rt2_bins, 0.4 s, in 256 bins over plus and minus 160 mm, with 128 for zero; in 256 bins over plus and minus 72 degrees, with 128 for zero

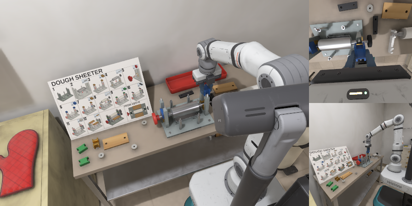R 430 16 925, 1 -3 -100, 1 -100 3, 27. Base. Camera -227 367 1697, 65 -11 -75, -28 -95 -10

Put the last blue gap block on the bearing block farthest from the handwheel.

0 128 128 122 128 128 128 255 128 128 128
